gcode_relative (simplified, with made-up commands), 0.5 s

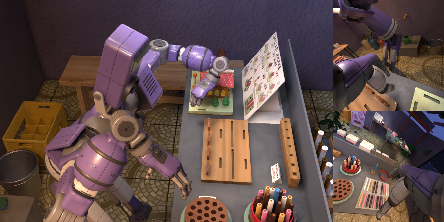R 417 -269 1284, 0 0 -100, 100 0 0, 96, tips 15 -12 123, 21 106 124, 4 106 125, -13 107 122. L 241 468 929, -16 7 -99, 40 91 0, 14, tips 15 -26 125, 15 -68 126, 7 -43 74, -10 -40 66. Base. Camera 715 -905 2171, -31 68 -66, 92 39 -3

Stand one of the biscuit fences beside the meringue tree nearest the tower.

T2 G91 G1 X33.9 Y-13.8 Z-16.9 A-2.9 B-5.4 C-30.5 S14.4
